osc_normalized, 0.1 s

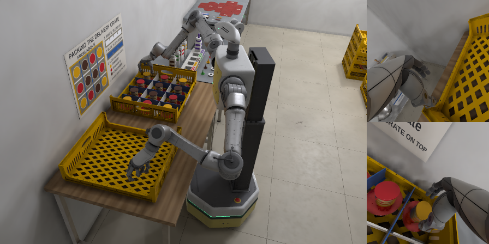R 562 -597 857, 0 0 -100, 91 -40 0, 74, tips 11 5 134, 26 95 135, 7 96 136, -11 45 66. L 549 517 944, 3 2 -100, -80 -60 -4, 67, tips 12 -10 134, 26 -93 136, 6 -93 135, -11 -44 71. Base. Camera 424 1473 2032, -6 -77 -63, -100 6 2

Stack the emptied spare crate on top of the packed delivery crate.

[0.027, 0.137, 0.024, -0.001, -0.002, 0.028, -0.47, 0.000, 0.000, 0.000, 0.000, 0.000, 0.000, 0.000, 0.000, 0.000, 0.000, 0.000, 0.000, 0.027, -0.006, -0.062, 0.008, -0.006, 0.106, -0.27, 0.001, -0.014, 0.000, 0.000, 0.010, -0.006, 0.000, 0.000, 0.000, 0.000, 0.000, 0.000, 0.000, 0.000, 0.000]
